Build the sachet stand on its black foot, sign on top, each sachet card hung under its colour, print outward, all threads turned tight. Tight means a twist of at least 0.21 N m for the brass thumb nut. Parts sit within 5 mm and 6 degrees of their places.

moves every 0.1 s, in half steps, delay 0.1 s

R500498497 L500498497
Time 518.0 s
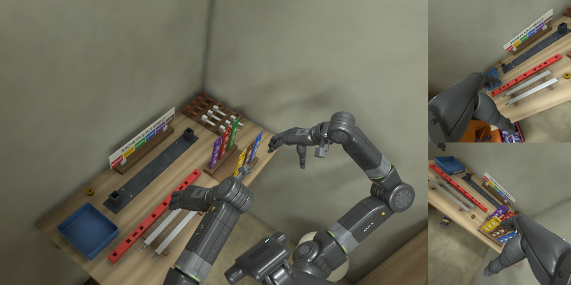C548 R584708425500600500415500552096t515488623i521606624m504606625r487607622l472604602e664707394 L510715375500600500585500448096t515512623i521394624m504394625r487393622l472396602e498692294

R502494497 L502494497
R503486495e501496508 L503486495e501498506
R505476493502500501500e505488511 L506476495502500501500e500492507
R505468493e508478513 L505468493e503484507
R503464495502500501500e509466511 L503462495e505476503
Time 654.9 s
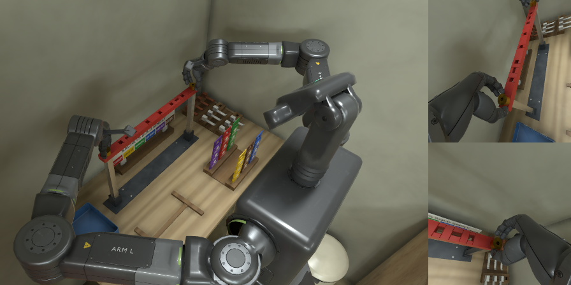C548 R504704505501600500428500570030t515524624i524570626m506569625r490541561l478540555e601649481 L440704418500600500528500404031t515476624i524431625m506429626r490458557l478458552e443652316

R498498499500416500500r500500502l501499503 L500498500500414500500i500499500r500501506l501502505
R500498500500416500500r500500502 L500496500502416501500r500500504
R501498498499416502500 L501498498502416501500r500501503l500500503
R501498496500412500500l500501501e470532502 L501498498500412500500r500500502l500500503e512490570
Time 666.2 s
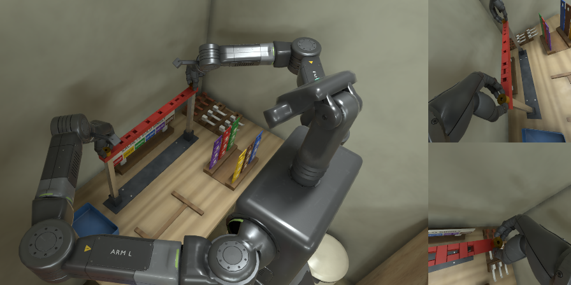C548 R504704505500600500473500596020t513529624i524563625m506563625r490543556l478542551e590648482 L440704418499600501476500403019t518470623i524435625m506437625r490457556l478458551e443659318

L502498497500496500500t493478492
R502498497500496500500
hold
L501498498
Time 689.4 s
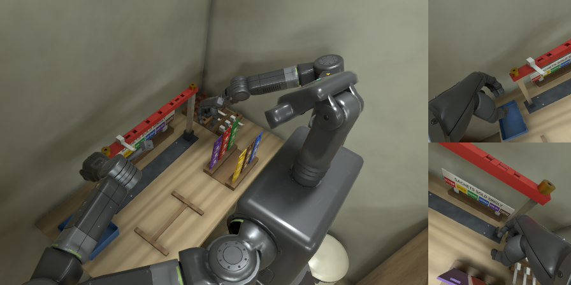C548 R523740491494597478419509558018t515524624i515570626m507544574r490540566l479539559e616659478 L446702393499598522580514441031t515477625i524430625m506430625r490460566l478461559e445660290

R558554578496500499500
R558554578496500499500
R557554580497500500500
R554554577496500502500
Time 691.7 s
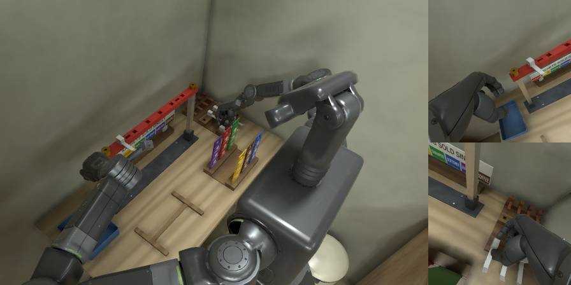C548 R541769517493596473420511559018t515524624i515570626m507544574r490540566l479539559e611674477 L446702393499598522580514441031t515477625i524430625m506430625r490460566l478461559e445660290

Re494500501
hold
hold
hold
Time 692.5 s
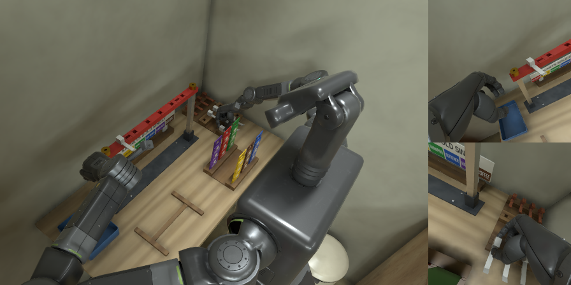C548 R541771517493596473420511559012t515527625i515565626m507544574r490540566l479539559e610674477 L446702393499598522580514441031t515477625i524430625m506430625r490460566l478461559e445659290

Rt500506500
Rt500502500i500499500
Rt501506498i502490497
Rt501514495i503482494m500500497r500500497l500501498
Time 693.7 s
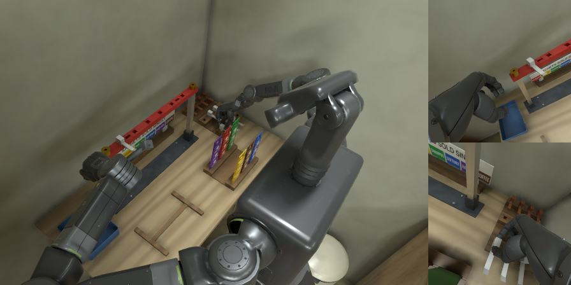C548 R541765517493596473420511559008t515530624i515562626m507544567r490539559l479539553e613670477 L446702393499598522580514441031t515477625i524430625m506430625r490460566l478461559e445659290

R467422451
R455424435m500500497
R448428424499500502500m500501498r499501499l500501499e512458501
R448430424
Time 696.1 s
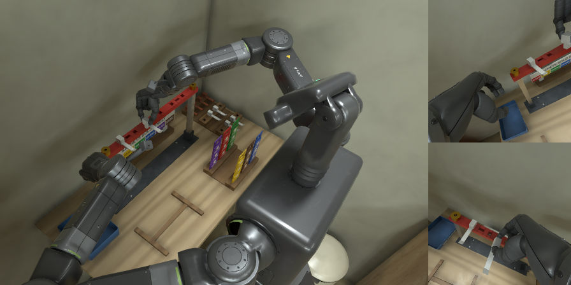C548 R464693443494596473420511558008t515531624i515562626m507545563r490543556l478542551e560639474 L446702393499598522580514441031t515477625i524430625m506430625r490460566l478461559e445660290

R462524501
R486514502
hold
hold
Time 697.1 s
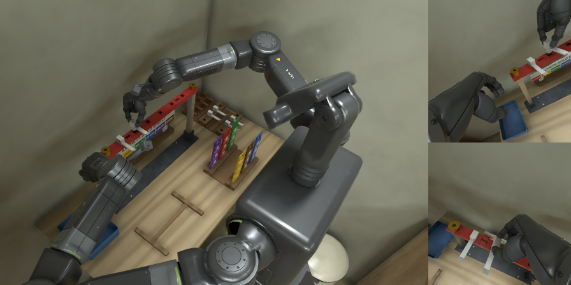C548 R458697443493596473420511559008t515531624i515562626m507545563r490543556l478542551e555642472 L446702392499598522580514441031t515477625i524430625m506430625r490460566l478461559e445660290

hold
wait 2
R503500500
R500504500
R500508500500500497500
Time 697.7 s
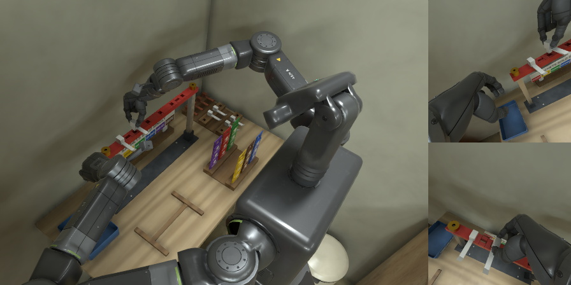C548 R458697443493596473420511559008t515531624i515562626m507545563r490543556l478542551e555642472 L446702392499598522580514441031t515477625i524430625m506430625r490460566l478461559e445660290

R501508498
R501508498
R503508500
R503508500
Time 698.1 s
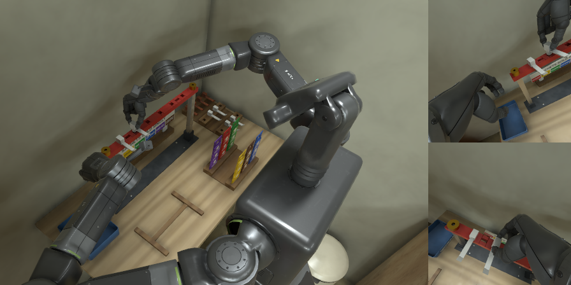C548 R458699443494596473420512559008t515531624i515562626m507545563r490543556l478542551e554643472 L446702392499598522580514441031t515477625i524430625m506430625r490460566l478461559e445660290

R503508500
R503510500
R503510500
R503510500
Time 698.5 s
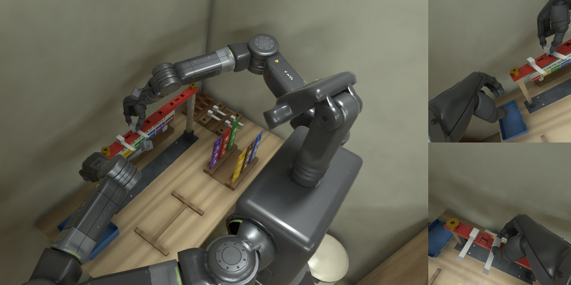C548 R458702443494596473420512559008t515531624i515562626m507545563r490543556l478542551e554644472 L446702392499598522580514441031t515477625i524430625m506430625r490460566l478461559e445660290

R502508501
R503506500
hold
hold
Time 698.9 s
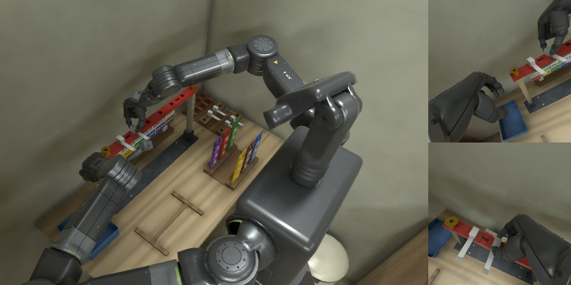C548 R458704443494596473420512559008t515531624i515562626m507545563r490543556l478542551e554645472 L446702392499598522580514441031t515477625i524430625m506430625r490460566l478461559e445660290

hold
Rt501510497i502489497
Rt500499500i500499500
Ri500501500
Rt500499500i499502500
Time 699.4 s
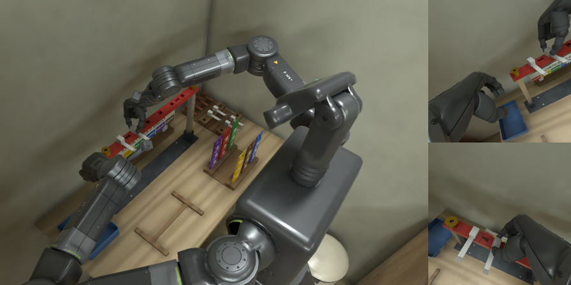C548 R458703443494596473420512559011t515528624i515563626m507545563r490543556l478542551e554645472 L446702392499598522580514441031t515477625i524430625m506430625r490460566l478461559e445660290

Rt500499500
Rt500498500i500502500
Rt500494500i500507499m500498503r500498504l500499503
Rt500495500i500506499m500498504
Rt500498500i500504500m499499508r500498507l501498506
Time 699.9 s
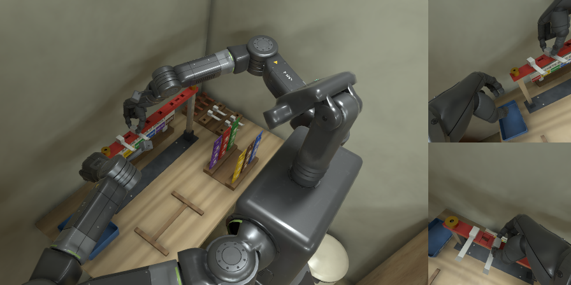C548 R458704443494596473420512559016t515525624i515568625m507544565r490542558l478541552e554645472 L446702392499598522580514441031t515477625i524430625m506430625r490460566l478461559e445660290

Rl500499504
R502484501m500501506r500500504l500500503
R502460501i500499500m500500502r500500502l500500502
R513448515m500500502r500500502e515472504
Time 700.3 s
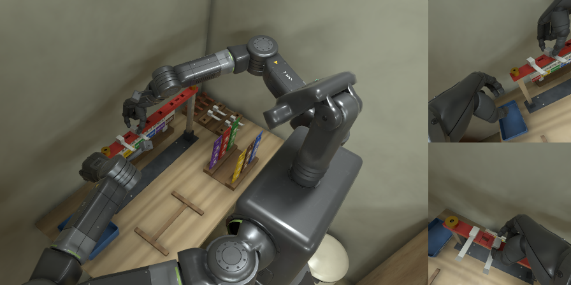C548 R458702443494596473420512559018t515524624i515571626m506543572r490541563l478540557e554644472 L446702392499598522580514441031t515477625i524430625m506430625r490460566l478461559e445660290

R533450543503500500500m500500502r500500502e539472515
R552466570504500501500l501500501e565486527
R564484587504500501500e577502532
R571496598506500499500e581508530
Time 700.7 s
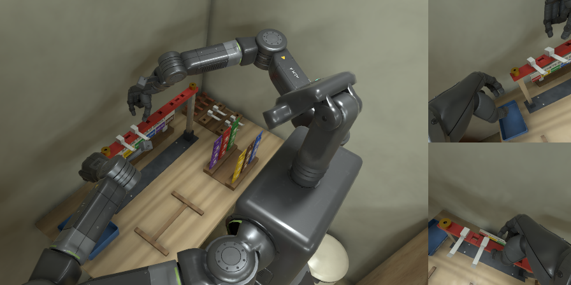C548 R465694453494597475420510559018t515524624i515570626m506543574r490541565l479540558e566640477 L446702392499598522580514441031t515477625i524430625m506430625r490460566l478461559e445660290

R571500598l500499501e580506524
R569500597504500498500
R571500595506500499500r500499500
R572502596506500499500
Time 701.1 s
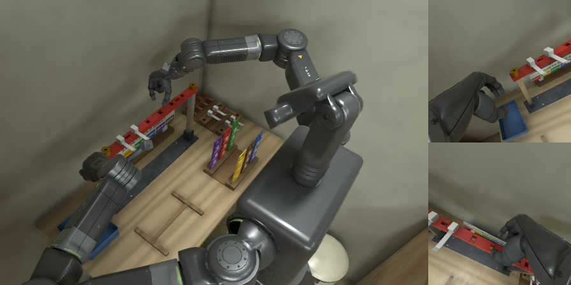C548 R479694473495597478420509559018t515524624i515570626m507543574r490541566l479539559e583643481 L446702393499598522580514441031t515477625i524430625m506430625r490460566l478461559e445660290

R571500595506500499500
R568502595506500499500e563512503
R568506595506500499500e558506500
R568512595507500498500
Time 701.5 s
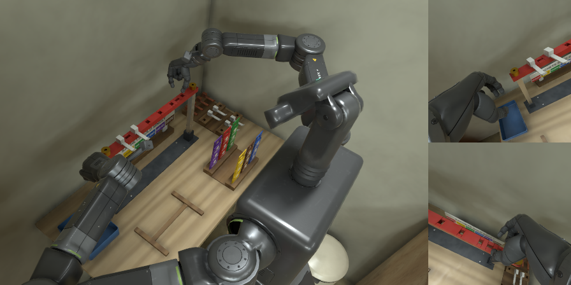C548 R494695492495598481420507559018t515524624i515570626m507543574r490540566l479539560e597645481 L446702393499598522580514441031t515477625i524430625m506430625r490460566l478461559e445660290

R567520593507500498500
R564528590508500499500
R564540590508500499500
R562548583
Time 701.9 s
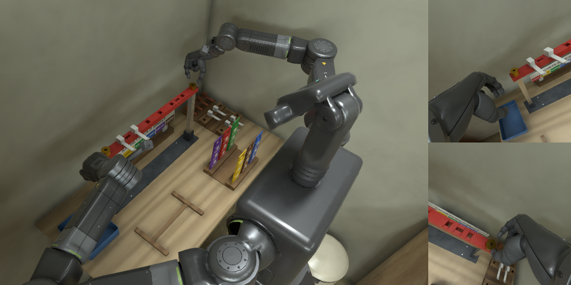C548 R508700512496599486420505560018t515524624i515570626m507543574r490540566l479539560e605649481 L446702393499598522580514441031t515477625i524430625m506430625r490460566l478461559e445660290

R558562578506500499500e520518498
R551576568506500499500
R543586559508500499500
R537600547
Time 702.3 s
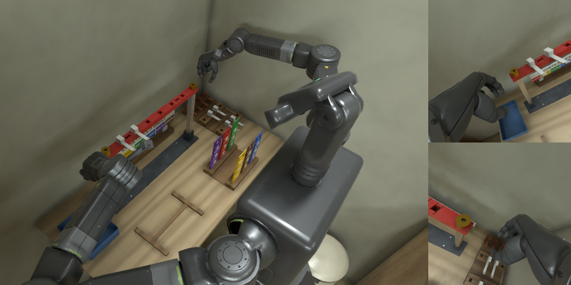C548 R519714527497599489420504560018t515524624i515570626m507543574r490540566l479539560e608654480 L446702393499598522580514441031t515477625i524430625m506430625r490460566l478461559e445660290

R527606536507500501500
R520608526507500501500
R518610522506500499500
R518612522506500499500e466546499
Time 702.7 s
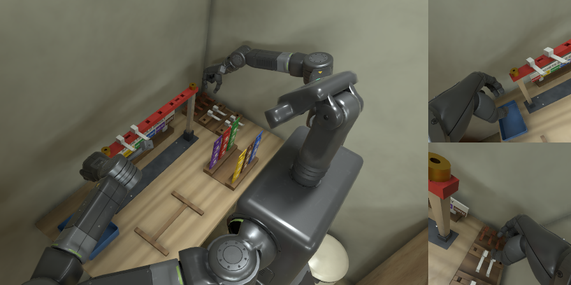C548 R525736535497600494420502560018t515524624i515570626m507543574r490540566l479539560e604663480 L446702393499598522580514441031t515477625i524430625m506430625r490460566l478461559e445660290

R520612523507502498500
R517604521506502499500
R510590513504500501500
R506562505
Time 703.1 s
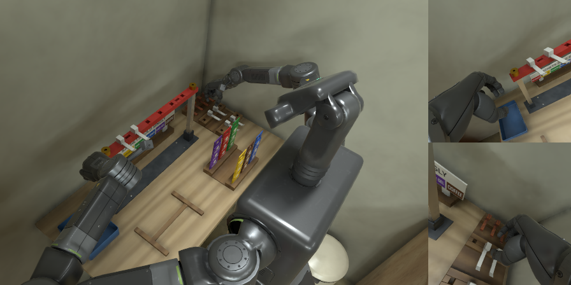C548 R528759540498600496420501560018t515524624i515570626m507543574r490540566l479539560e596675479 L446702393499598522580514441031t515477625i524430625m506430625r490460566l478461559e445660290

R503528500
hold
R500496497
hold
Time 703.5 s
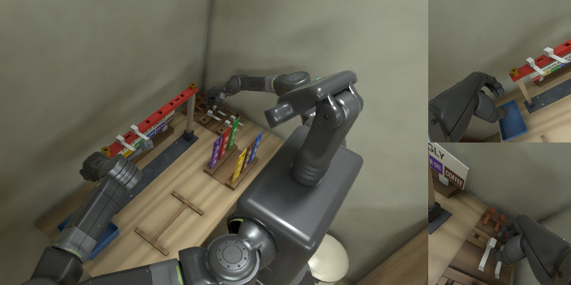C548 R529765540498600497420500560018t515524624i515570626m507543574r490540566l479539560e595678478 L446702393499598522580514441031t515477625i524430625m506430625r490460566l478461559e445660290

hold
hold
R500496497
R498494496
hold
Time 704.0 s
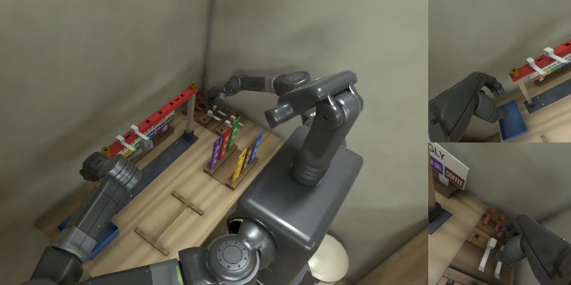C548 R528765540498600497420500560018t515524624i515570626m507543574r490540566l479539560e595678478 L446702393499598522580514441031t515477625i524430625m506430625r490460566l478461559e445660290

hold
hold
R498510499
R496522499501500498500
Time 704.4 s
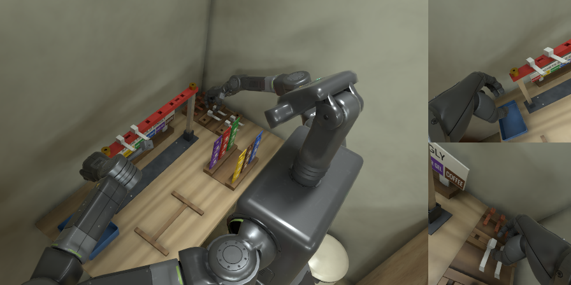C548 R528765540498600498420500560018t515524624i515570626m507543574r490540566l479539560e594678478 L446702393499598522580514441031t515477625i524430625m506430625r490460566l478461559e445660290

R497530498
R498526499
R501516498
hold
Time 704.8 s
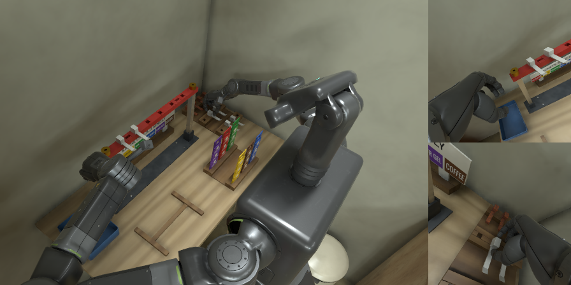C548 R528771540499600498420500560018t515524624i515570626m507543574r490540566l479539560e591683477 L446702393499598522580514441031t515477625i524430625m506430625r490460566l478461559e445660290

hold
hold
Rt500505500i500494500
R500498497
Rt500505500i500494500
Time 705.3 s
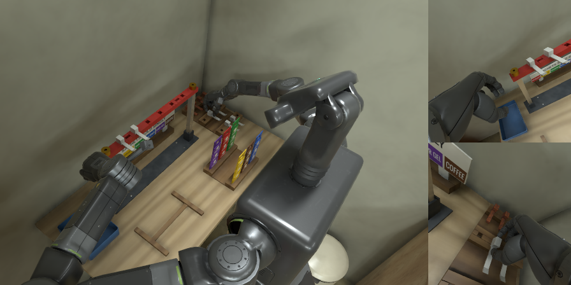C548 R528771540499600498420500560013t515527624i515566626m507543574r490540566l479539560e591683476 L446702393499598522580514441031t515477625i524430625m506430625r490460566l478461559e445660290

Rt500505500i500494500
Rt500504500i501493500
Rt500502499i500495498
Rt501510497i502488496m500500498r500501498l500501498
